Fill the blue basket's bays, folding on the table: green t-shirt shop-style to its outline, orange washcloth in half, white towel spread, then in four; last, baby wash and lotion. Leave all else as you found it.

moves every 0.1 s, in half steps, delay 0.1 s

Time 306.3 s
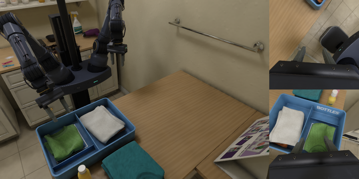C537 R414646394545581462445492417064e346563472 L473631491498600493406501533055e469558571

R487502485499528490504 L513492547506486498503
R487502485499528490500 L512494543506484500500
R489502487500526492500 L512494541506484500500
R489504487502528492500 L512494537506486500500
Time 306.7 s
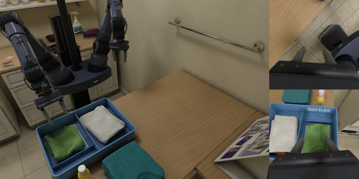C537 R412647390542578454429496430068e347562473 L476629500499600497403500523058e466557578

R489502489502526492500 L508494532506488500500
R494500494500518494500 L505496520504492500500
R496500498500506498505 L500498508502496500505
hold
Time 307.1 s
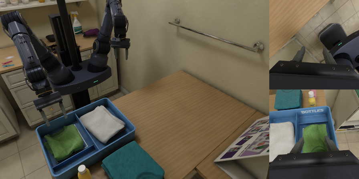C537 R410648388538576448419500441068e351561474 L478628506500600500401500516058e464557582

hold
hold
R500498504498500500497 L500498502500500500497
hold
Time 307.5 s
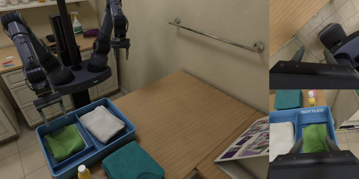C537 R410648388538577448419500441073e351561474 L478628505500600500401500515063e464557581

R500498502500500500500
L498500502
hold
B501500500
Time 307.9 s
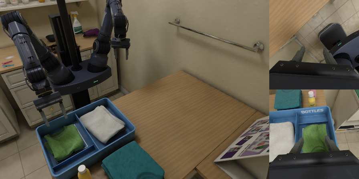C537 R410648388538577448419500441070e351561474 L478628505500600500401500515060e464557581

B507500500
B520500500
B535500499
L504502496500500500500 B547500499
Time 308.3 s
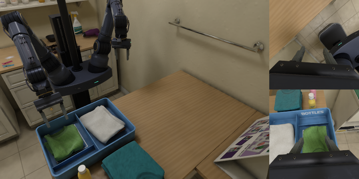C537 R413647384538576448419500441070e353561471 L480628502500600500401500515060e466557579

B556499499
B562499499
B562500499
B561500499
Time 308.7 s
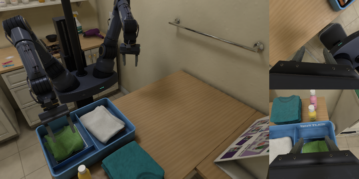C537 R426648365538577448419500441070e365561453 L494628482500600500401500516060e479557561

B554500499
R496496504 B545500499
B533500499
B518499500
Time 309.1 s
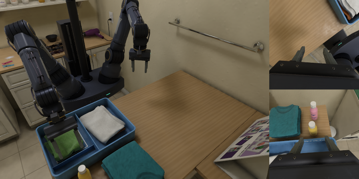C537 R438648347538577448419500441070e378561435 L507629464500600500401500516060e492557543

hold
hold
hold
hold
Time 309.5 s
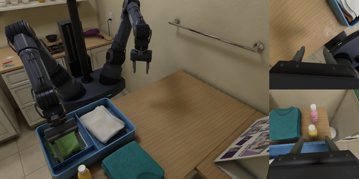C537 R439647346538576448419500441070e381561432 L508628463500600500401500516060e494557539

hold
hold
hold
R506510498
R514522491
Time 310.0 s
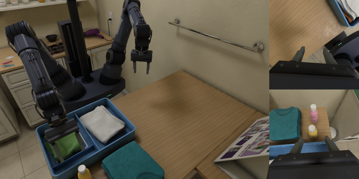C537 R440648345538577448419500441070e381561431 L508628462500600500401500516060e495557538

R519536485500498500500
R521540481
R521546477500500500500
R523548475
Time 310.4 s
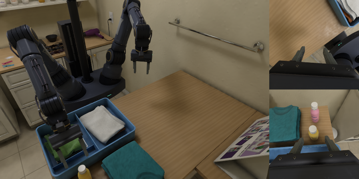C537 R443655342538577448419500441070e385564426 L508628462500600500401500516060e495557538

R521546475
R521546475
R519538477
R515532479
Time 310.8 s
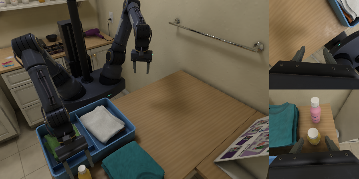C537 R448665337538577448419500441070e391570418 L508628462500600500401500516060e495557539

R511522485
R507516490
R504508494
hold
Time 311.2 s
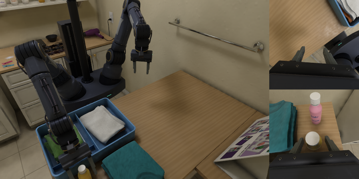C537 R451671333538577448419500441070e395575413 L508628462500600500401500516060e494557539

hold
R500498502500500500495
R500498502
hold
R498500502500500500495
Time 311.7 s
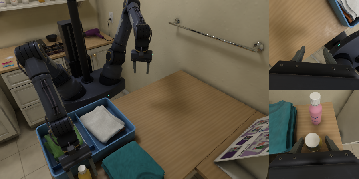C537 R451671332538577448419500441066e395575413 L508628462500600500401500516060e495557539

R498498502
R498498502500500500495
hold
R500498502500500500495
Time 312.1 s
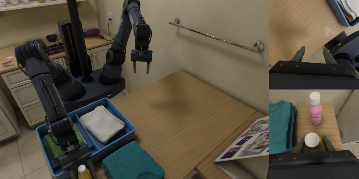C537 R451671332538577448419500441056e395575413 L508628462500600500401500516060e495557539

hold
R500498502500500500495
hold
R498498502500500500495
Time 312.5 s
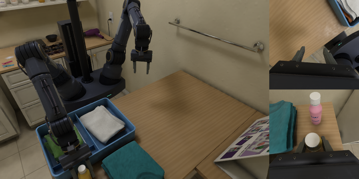C537 R451671333538577448419500441046e395575413 L508628462500600500401500516060e495557539

hold
R498498502498500500495
hold
R500500500500500500500
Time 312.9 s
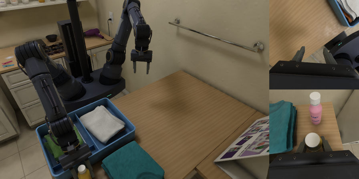C537 R451671333538577448419500441043e395575413 L508628462500600500401500516060e495557539

R500500500
hold
hold
R498490502
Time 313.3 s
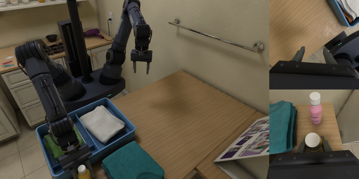C537 R451671332538577448419500441043e395575413 L508628462500600500401500516060e495557539

R498480502
R500464502
R500454502
R498444502
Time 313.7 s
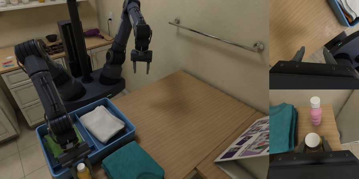C537 R451666333538577448419500441043e394574414 L508628462500600500401500516060e495557539

R494442504
R490442507
R486446509
R481454515
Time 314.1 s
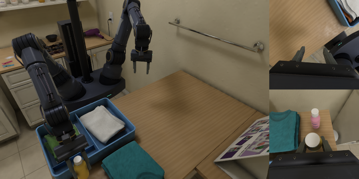C537 R450655333538577448419500441043e391569419 L508628462500600500401500516060e495557539

R473464519
R461478524
R453488529
R450496531
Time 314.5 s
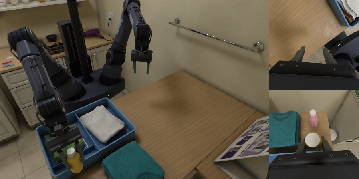C537 R443649337538577448419500441043e385565424 L508628462500600500401500516060e495557539

R450500531
R453508529
R457516526
R469524522
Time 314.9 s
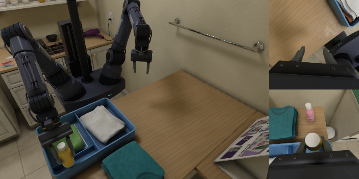C537 R433650343538577448419500441043e378562429 L508628462500600500401500516060e495557539

R481528515
R489534511
R492536506
R496534504
